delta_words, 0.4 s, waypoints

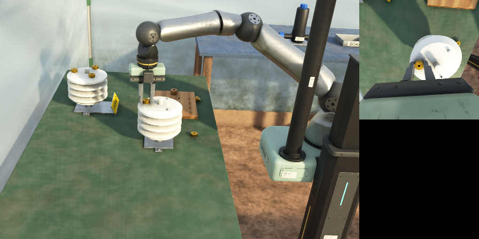R -73 612 1274, 0 100 0, 98 0 18, 24. Base. Camera 774, 3 47 88, 100 -6 0

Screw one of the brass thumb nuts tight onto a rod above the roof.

R right 0 cw 54 close 24 B500500500
